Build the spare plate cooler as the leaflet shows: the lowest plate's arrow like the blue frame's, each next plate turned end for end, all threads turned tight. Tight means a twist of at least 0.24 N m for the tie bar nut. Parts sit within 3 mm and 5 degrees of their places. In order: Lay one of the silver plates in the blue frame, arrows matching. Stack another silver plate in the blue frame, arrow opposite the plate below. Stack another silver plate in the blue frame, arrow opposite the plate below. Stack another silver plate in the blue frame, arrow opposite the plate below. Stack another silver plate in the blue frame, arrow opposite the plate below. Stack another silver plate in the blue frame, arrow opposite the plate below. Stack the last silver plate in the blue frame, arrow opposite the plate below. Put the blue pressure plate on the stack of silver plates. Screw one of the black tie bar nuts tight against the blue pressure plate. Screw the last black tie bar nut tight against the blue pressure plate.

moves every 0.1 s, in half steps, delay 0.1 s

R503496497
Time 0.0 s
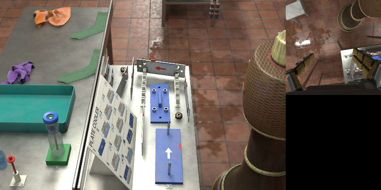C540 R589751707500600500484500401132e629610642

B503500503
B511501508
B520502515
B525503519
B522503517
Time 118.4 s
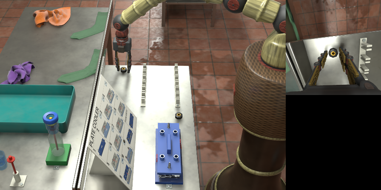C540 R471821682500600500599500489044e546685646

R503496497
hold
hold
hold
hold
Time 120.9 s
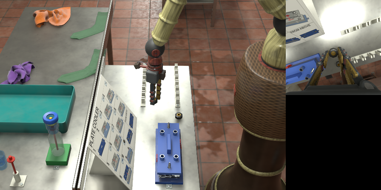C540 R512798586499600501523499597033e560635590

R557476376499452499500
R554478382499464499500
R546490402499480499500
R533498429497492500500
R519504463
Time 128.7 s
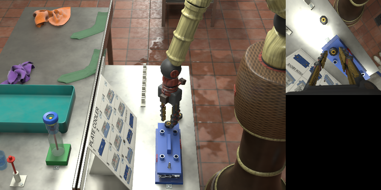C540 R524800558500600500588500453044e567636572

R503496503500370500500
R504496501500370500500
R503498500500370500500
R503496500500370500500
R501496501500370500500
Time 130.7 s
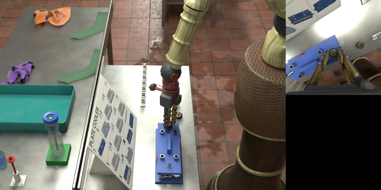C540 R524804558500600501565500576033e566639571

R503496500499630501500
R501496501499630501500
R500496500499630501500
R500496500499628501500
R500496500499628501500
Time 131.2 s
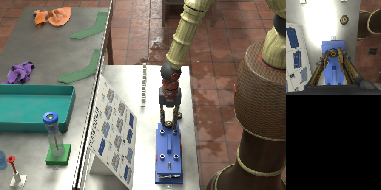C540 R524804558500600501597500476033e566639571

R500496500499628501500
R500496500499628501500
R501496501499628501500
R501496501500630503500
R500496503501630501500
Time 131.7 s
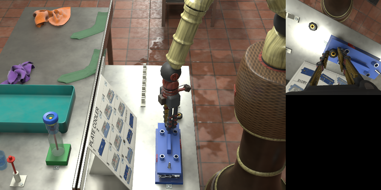C540 R524804558500600500522500403033e566639572

R500496503500628500500
R500496503499626501500
R501496501499626501500
R501496501501628501500
R501496501501628501500
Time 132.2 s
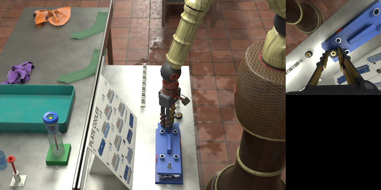C540 R524804558500600500423500436033e566639572

R501496501500628503500
R501496501499628501500
R501496501499628501500
R501496501500628503511
R501496501501628501500
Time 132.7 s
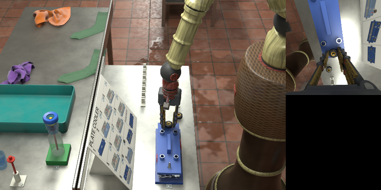C540 R524804558500600500408500540033e567639572

R501496501500620500500
R501496501500578500500
R504496501500532503500
hold
R504496501500500500500
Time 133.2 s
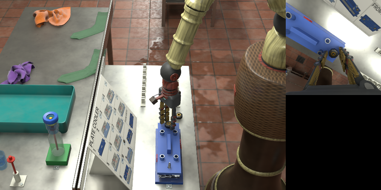C540 R524804558499600500444499583044e567639572

hold
hold
hold
hold
hold
R503484503500480500500
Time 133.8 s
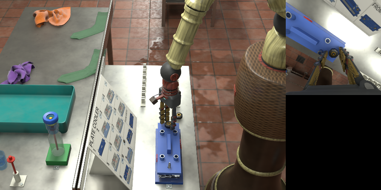C540 R524804558500600500444500583044e567639572

R503472503500456500500
R501474501500420500500
R504488501500392500500
R503496503500374500500
R501496501500370500500
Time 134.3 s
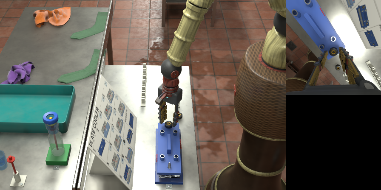C540 R524801558500600500407499537044e569637572

R503496503500370500500
R503498503500370500500
R503498503500370500500
R503496503500370500500
R503496503500372500500
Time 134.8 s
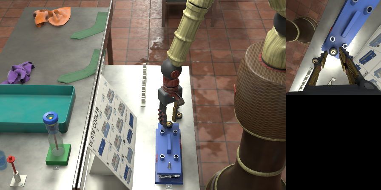C540 R524801558499600500427500432044e569637573

R503496503500372500500
R501498501501370499500
R500496503501370499500
R501496501500370500500
R501496501500370500500
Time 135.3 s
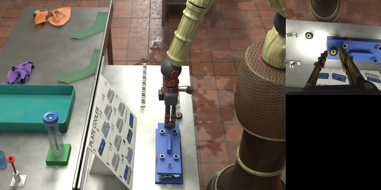C540 R524801558500600501529501404044e569637573

R501496501500370500500
R501496501500370500500
R501498501500372500500
R501498501500372500500
R501496501500370500500
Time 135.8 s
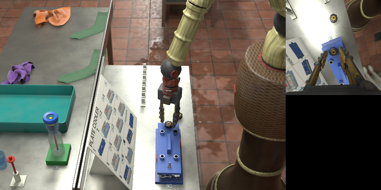C540 R524801558500600500599500484044e569637573

R501496501500370500500
R504496501500370500500
R504496501500370500500
R503496500500370500500
R501500501500376500478
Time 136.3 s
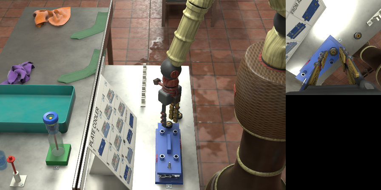C540 R524800558500600501557500582044e569637573

R501510501500400500500
R503520503500432500500
R504518501500466500500
hold
hold
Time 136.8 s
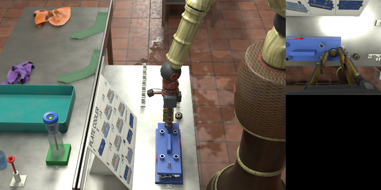C540 R524804558500600501497499600035e568640572

hold
hold
hold
R501496501499548501500
R501496501499598501500
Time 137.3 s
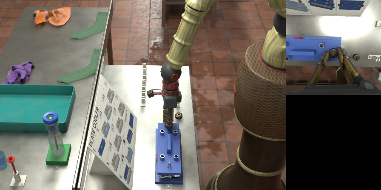C540 R524804558500600501498499600034e568640572

R501496501499626501500
R501496501499626501500
R501496501499628501500
R501496501499628501500
R501496501499628501500
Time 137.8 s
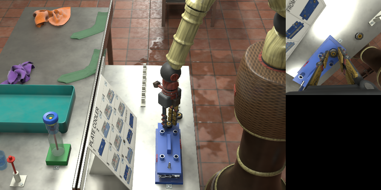C540 R524804558500600501587500550034e568640572

R501496501500628503500
R501496501500628503500
R501496501500628503500
R501496501500626503500
R501496501500626503500
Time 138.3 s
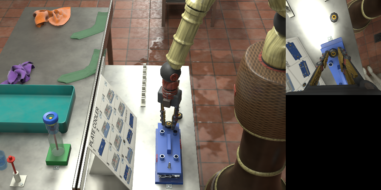C540 R524804558500600500584500445034e568640572

R500496503500628503500
R500496503501628501500
R500496503500628500500
R501496501500628500500
R501496501501628501500
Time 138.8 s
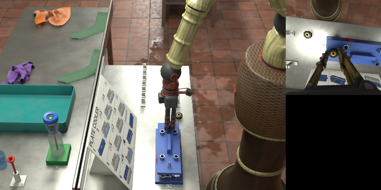C540 R524804558500600500489500401034e568640572

R501496501501626501500
R501496501501626501500
R501496501500628500500
R501496501500628500500
R503496503499628501500
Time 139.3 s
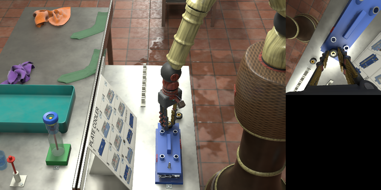C540 R524804558500600500407500464033e568640572

R501496501499628501500
R501496501500628500510
R501496501500628500500
R501496501501620501500
R501496501501578501500
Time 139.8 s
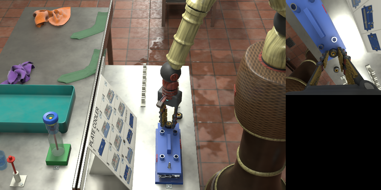C540 R524804558500600500426500567034e568641572

R503496500500532500500
R504498501
hold
hold
hold
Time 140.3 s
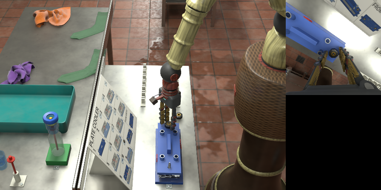C540 R524804558500600500444500583044e568641572

hold
R503482503500482500500
R503472503500456500500
R501474501500420500500
R504488501500392500500
R503496503500374500500
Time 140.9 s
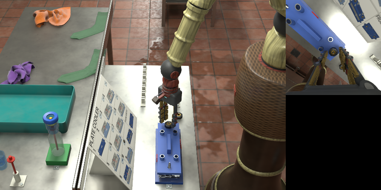C540 R524801558500600501417499556044e570638573

R501498501500370500500
R501496501500370500500
R503496503500370500500
R503496503500370500500
R503498503500370500500
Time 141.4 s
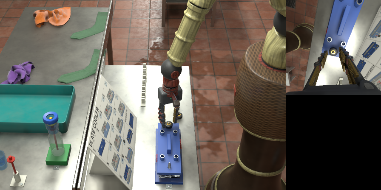C540 R524801558499600500413500450044e570638573

R501496501500372500500
R503496503501372499500
R503496503501370499500
R501498501500370500500
R501498501500370500500
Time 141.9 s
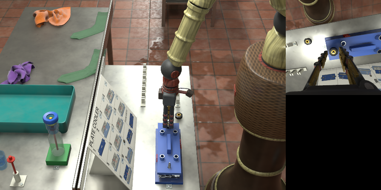C540 R524801558500600501507501400044e570638573

R501496501500370500500
R503496503500370500500
R501496501500370500500
R501496501500370500500
R501496501500370500500
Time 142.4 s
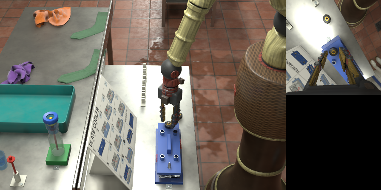C540 R524801558499600500593501463044e570638573

R501496501500372500500
R503498503500372500500
R501498501500370500500
R504498501500370500500
R503496500500370500500
